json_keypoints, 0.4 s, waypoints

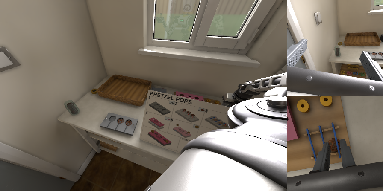R 131 -749 84, 16 -23 -96, -82 -57 0, 21. L 339 423 423, 77 -63 -7, -61 -71 -35, 110. Base. Head -36 42. Camera 107 -49 575, 60 -44 -67, -59 -81 0
{"right": {"points": [111.7, -720.9, 199.2, 147.5, -736.7, 83.9, 113.7, -760.3, 84.0]}, "left": {"points": [246.4, 498.9, 431.7, 299.3, 377.1, 400.4, 378.8, 469.2, 446.2]}, "base": [0.0, 0.0, 0.000], "head": [-0.630, 0.733]}

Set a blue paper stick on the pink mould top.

{"right": {"points": [113.5, -725.1, 147.7, 149.3, -740.3, 32.3, 115.6, -764.2, 32.4]}, "left": {"points": [246.5, 498.9, 431.7, 299.4, 377.1, 400.4, 378.9, 469.2, 446.2]}}
